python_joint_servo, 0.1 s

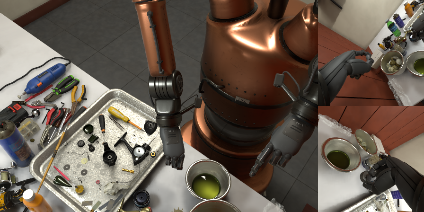R joints -4 61 6 105 -17 -14 -29, 506 37 105, 6 6 -100, 67 74 9, 1, tips 15 28 90, 15 46 92, 5 37 56, -9 35 50. L joints 25 16 16 137 -156 23 133, 444 231 262, 14 0 -99, -99 0 -14, 0, tips 28 -65 79, 24 -92 102, 4 -34 54, -9 -32 49. Torso joints 155. Camera 825 258 848, -46 -40 -79, -65 76 -1
right.servo_j([-0.076, 1.057, 0.101, 1.831, -0.304, -0.250, -0.501])
right.gripper.move(0.001)
right.move_thumb(0.015, 0.028, 0.090)
right.move_index(0.015, 0.046, 0.092)
right.move_middle(0.005, 0.037, 0.056)
right.move_ring(-0.009, 0.035, 0.050)
left.servo_j([0.441, 0.278, 0.274, 2.398, -2.719, 0.406, 2.316])
left.gripper.move(0.000)
left.move_thumb(0.028, -0.065, 0.079)
left.move_index(0.024, -0.092, 0.102)
left.move_middle(0.004, -0.034, 0.054)
left.move_ring(-0.009, -0.032, 0.049)
torso.move(0.155)

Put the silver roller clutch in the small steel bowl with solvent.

right.servo_j([-0.194, 1.084, 0.079, 1.852, -0.252, -0.283, -0.499])
right.gripper.move(0.000)
right.move_thumb(0.015, 0.031, 0.089)
right.move_index(0.016, 0.043, 0.090)
left.servo_j([0.442, 0.278, 0.274, 2.399, -2.721, 0.406, 2.317])
